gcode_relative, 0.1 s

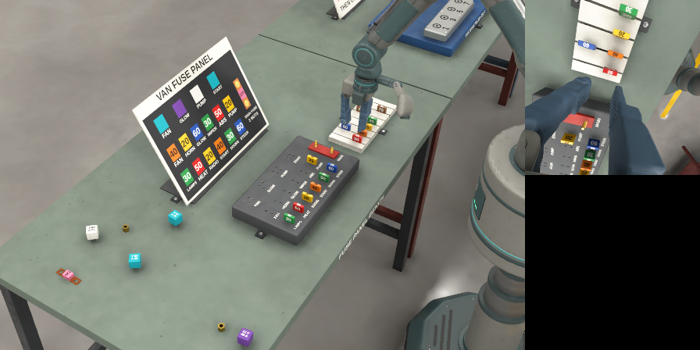R 514 -126 97, 1 1 -100, -95 30 -1, 34. Base. Camera 385 1492 1346, 18 -72 -67, -97 -25 0

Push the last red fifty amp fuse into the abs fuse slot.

G91 G1 X-1.5 Y-3.0 Z-8.7
